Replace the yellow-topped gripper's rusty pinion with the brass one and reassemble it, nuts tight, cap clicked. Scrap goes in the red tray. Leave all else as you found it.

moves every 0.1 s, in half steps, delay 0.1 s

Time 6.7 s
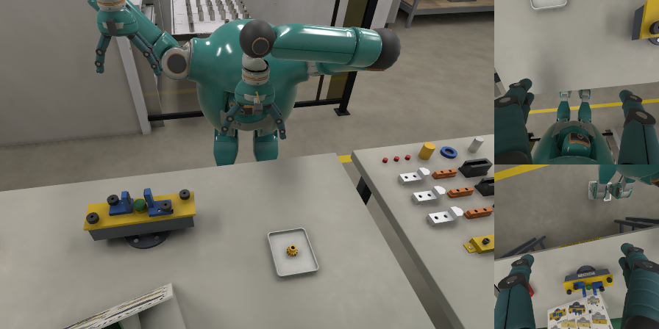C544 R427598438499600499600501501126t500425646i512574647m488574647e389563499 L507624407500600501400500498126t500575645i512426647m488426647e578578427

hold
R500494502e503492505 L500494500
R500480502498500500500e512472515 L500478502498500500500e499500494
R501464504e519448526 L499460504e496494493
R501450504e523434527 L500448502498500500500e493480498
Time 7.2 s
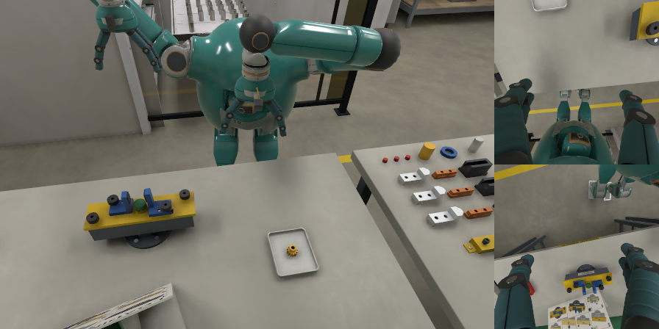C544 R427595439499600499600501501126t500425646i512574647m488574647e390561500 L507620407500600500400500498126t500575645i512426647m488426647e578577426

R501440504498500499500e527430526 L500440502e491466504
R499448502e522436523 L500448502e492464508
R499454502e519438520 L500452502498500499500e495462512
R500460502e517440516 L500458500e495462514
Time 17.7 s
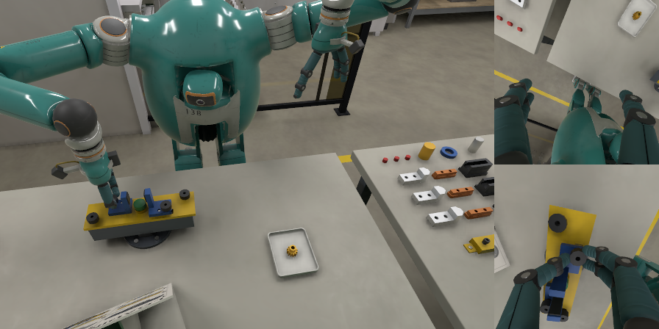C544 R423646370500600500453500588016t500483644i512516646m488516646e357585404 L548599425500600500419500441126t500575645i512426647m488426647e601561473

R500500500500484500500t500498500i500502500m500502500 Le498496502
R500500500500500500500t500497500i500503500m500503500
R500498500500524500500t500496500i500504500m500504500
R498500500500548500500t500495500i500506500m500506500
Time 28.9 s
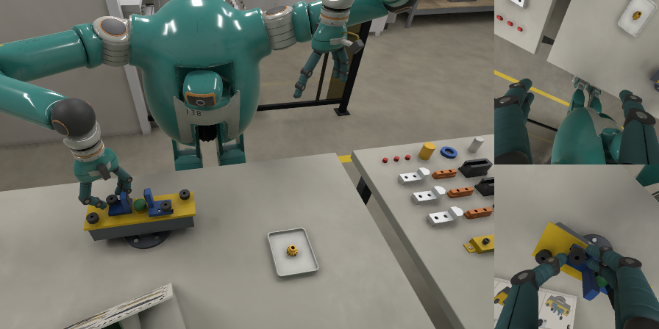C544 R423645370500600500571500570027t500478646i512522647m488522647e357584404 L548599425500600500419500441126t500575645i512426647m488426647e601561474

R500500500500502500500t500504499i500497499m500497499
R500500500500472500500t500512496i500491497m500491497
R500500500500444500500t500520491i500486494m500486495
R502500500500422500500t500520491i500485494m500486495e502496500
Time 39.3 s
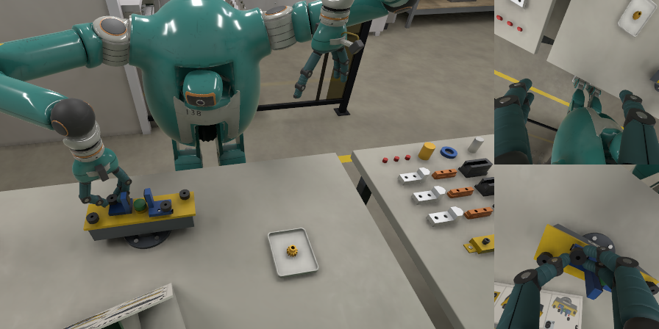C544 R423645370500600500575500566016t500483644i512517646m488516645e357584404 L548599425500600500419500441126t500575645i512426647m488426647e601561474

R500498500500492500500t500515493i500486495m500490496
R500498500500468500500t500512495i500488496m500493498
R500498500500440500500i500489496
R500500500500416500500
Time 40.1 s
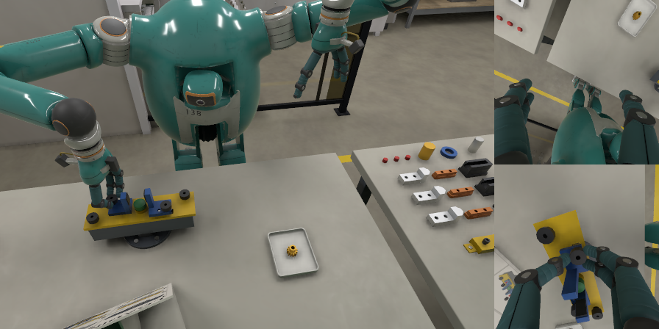C544 R423645370500600500496500600016t500483645i512517646m488516646e357585404 L548599425500600500419500441126t500575645i512426647m488426647e601560474

R500500500500412498500t500508497i500493497m500495498
R500500500500440500500t500502500i500498500m500499500
R500498500500466500500t500499500i500501500m500501500
Rt500498500i500502500m500502500
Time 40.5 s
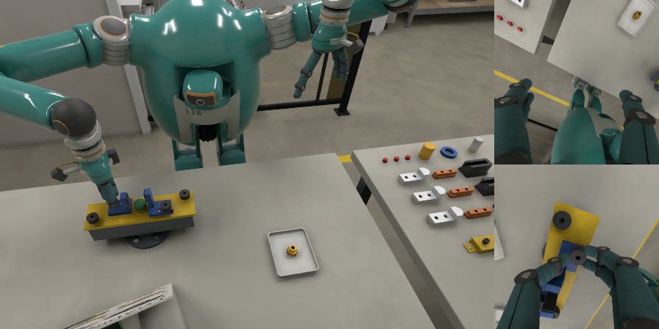C544 R423645370500600500445500583018t500482645i512518646m488516646e357585404 L548599425500600500419500441126t500575645i512426647m488426647e601560474

R500500500500504500500t500497500i500503500m500503500
R500500500500528500500t500495500i500505500m500505500
R500500500500554500500t500495500i500504500m500506500
R500500500500580500500t500496500m500504501
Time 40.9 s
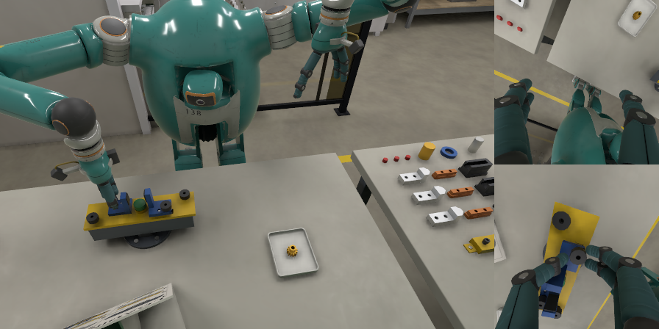C544 R423645370500600500454500589026t500478645i512522646m488520646e357585404 L548599425500600500419500441126t500575645i512426647m488426647e601560474

R498500500500598502500m500503501e500492500
R498500500500604502500i500501500
R500500500500602500500t500499500
R500500500500598500500
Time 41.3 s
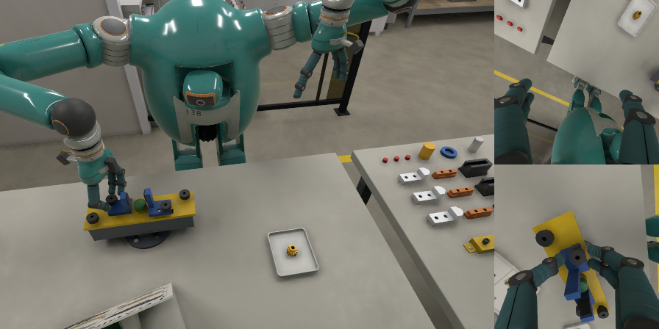C544 R423645370500600500524500597032t500475645i512524646m488524647e357584404 L548599425500600500419500441126t500575645i512426647m488426647e601561474

R498500500500588500500t500504500i500495500m500495500
R498500500500564500500
R500500502500538500500t500504500m500495500
R500500502500518500500t500504500i500495500m500495500
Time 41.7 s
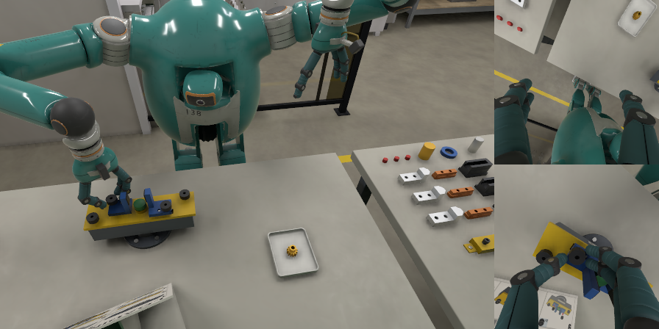C544 R423645370500600500572500570025t500478645i512520646m488520647e356584404 L548599425500600500419500441126t500575645i512426647m488426647e601561474

R500500500500496500500t500501500i500499500m500498500
R500500500500466500500t500509497i500494498m500494498
R500500500500440500500t500518492i500487495m500487494
R502500500500416500500t500524488i500482492m500482492e502496498
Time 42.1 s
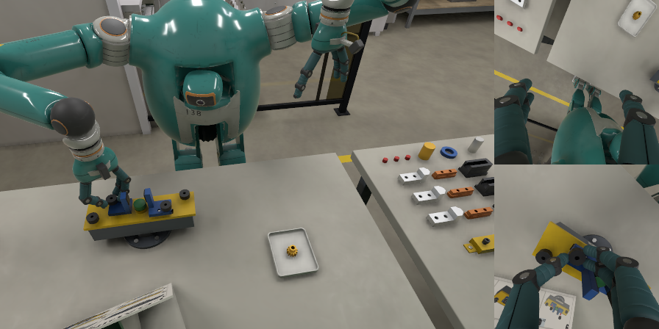C544 R422645370500600500563500578018t500481645i512517646m488516646e356584404 L548599425500600500419500441126t500575645i512426647m488426647e601561474

R502498498500402500500t500522489
R502498500500398500500t500522489i500481492m500483493
R502498500500398500500t500521491i500482493m500484494
R502498500500400500500t500517494i500485495m500488496
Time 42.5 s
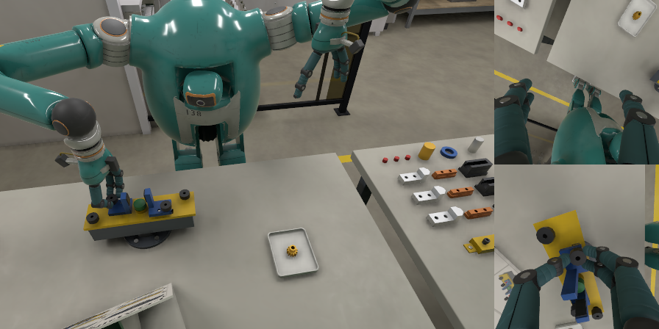C544 R423645370500600500496500600015t500483644i512517645m488514645e357584404 L548599425500600500419500441126t500575645i512426647m488426647e601561474

R500498500500412498500t500511496i500490497m500492497
R500500500500440498500t500503499i500497499m500498499
R500500500500468500500t500499499i500501499m500501499
R502500500500486500500t500498499i500502499m500502499
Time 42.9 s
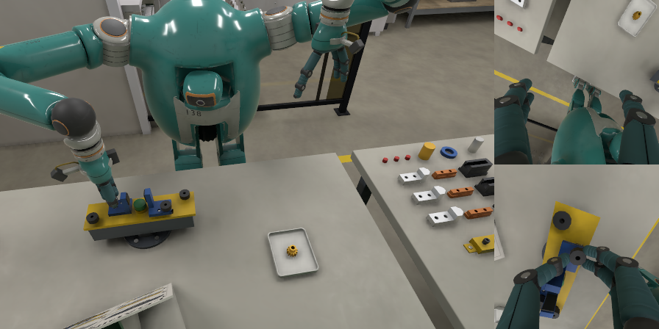C544 R423645370500600500445500583018t500482645i512518646m488516646e357585404 L548599425500600500419500441126t500575645i512426647m488426647e601561474

R500500500500504500500t500497500i500503500m500503500
R500498500500528500500t500497500i500503500m500503500
R500500500500554500500t500498500e500492502
R500500500500580500500
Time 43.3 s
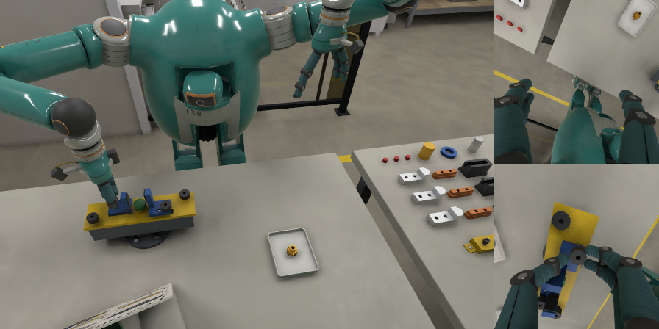C544 R423645370500600500454500589024t500479644i512521646m488519645e357585404 L548599425500600500419500441126t500575645i512426647m488426647e601561474

R498500500500598502500t500498501i500502501m500504501
R498502500500604502500t500497501i500502501m500504501
R498500500500602500500m500504501
R500498500498598500500t500498501
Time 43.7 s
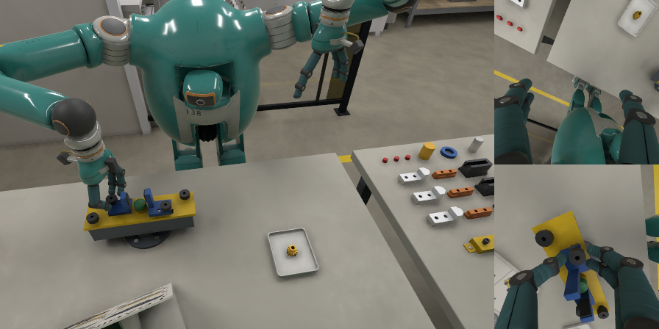C544 R423645370500600500524500597029t500476645i512523646m488522646e357584404 L548599425500600500419500441126t500575645i512426647m488426647e601560474

R500500500500588500500t500504500i500496500m500496500
R500500500500564500500t500504500
R498500500500540500500t500505500i500495500m500496500
Rt500504500i500495500m500496500
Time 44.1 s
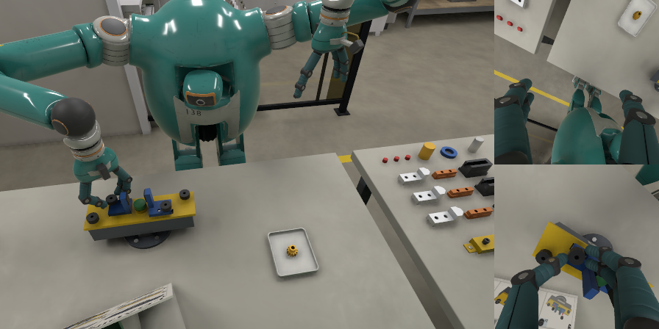C544 R423645370500600500572500570024t500479645i512520646m488520646e357584404 L548599425500600500419500441126t500575645i512426647m488426647e601560474

R500500500500496500500t500504498i500497499m500497499e502492500
R500500500500466500500t500513495i500491497m500491497
R502500500500440500500t500522489i500484493m500484493
R502500500500416500500t500525487i500480491m500482492
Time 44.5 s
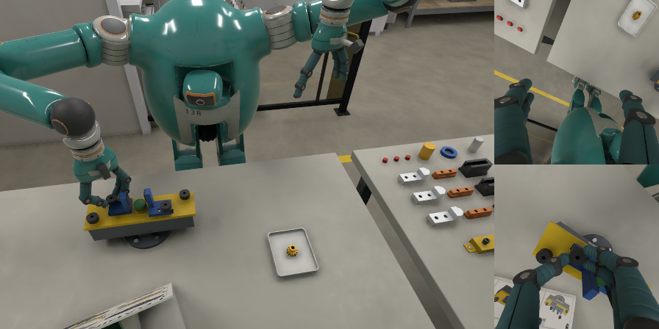C544 R423645370500600500563500578017t500483644i512517646m488516645e357583404 L548599425500600500419500441126t500575645i512426647m488426647e601560474

R502498500500402500500t500520490i500483493m500486494
R500498500500398500500t500516493i500485494m500488496
R500498500500398500500
R502498500500400500500
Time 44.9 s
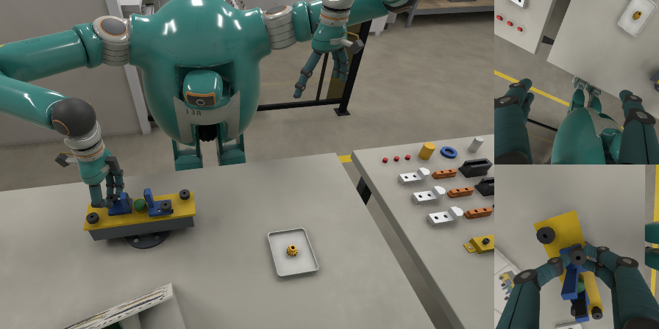C544 R423645370500600500496500600015t500484644i512517646m488515645e357585404 L548599425500600500419500441126t500575645i512426647m488426647e601560474

R502500500500412500500t500511496i500490497m500492497e502496498
R500500500500440500500t500503499i500498499m500498499
R500498500500468500500t500499500i500501500m500501500
R500498500500486498500t500498500i500502500m500502500
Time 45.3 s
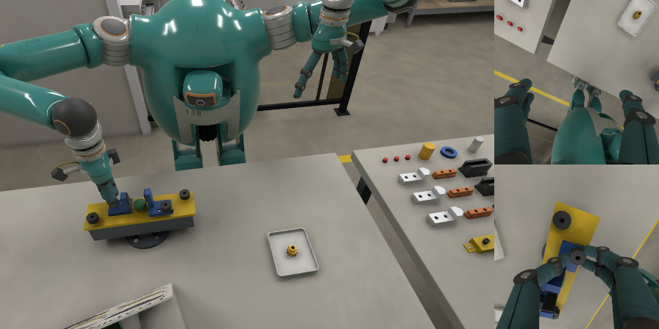C544 R423645370500600500445500583018t500482644i512518646m488516645e357584404 L548599425500600500419500441126t500575645i512426647m488426647e601561474

R500500500500504498500t500497500i500503500m500503500
R500500500500528500500i500503500m500503500
R500500500500554502500m500503500
R500500498500580502500t500498500i500502500m500503500
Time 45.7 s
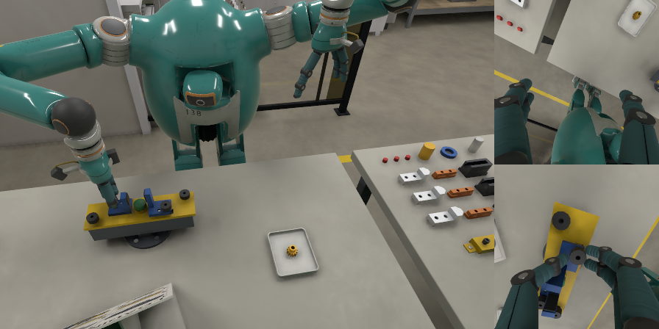C544 R423645370500600500454500589024t500479644i512521646m488519645e357584404 L548599425500600500419500441126t500575645i512426647m488426647e601561474

R498500498500598500500t500497500i500502500m500503500
R498500500500602500500t500497501i500502500m500503501
R498500502500602500500t500497501m500503501
R500500502500600500500
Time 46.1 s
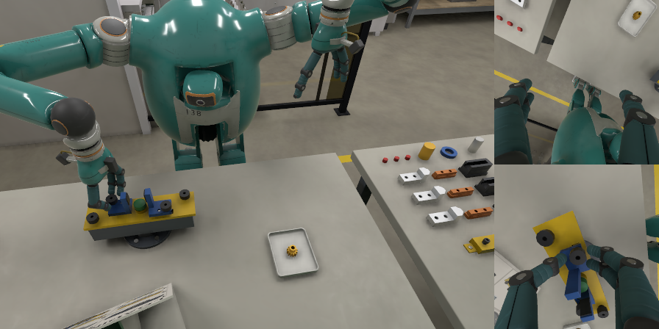C544 R423645370500600500523500597030t500476645i512523646m488523646e357584404 L548599425500600500419500441126t500575645i512426647m488426647e601561474

R500500500500588500500t500504500i500496500m500496500e500492502
R500500500500564500500
R498500500500540500500t500505500
R498502502500518502500t500504500i500496500m500496500
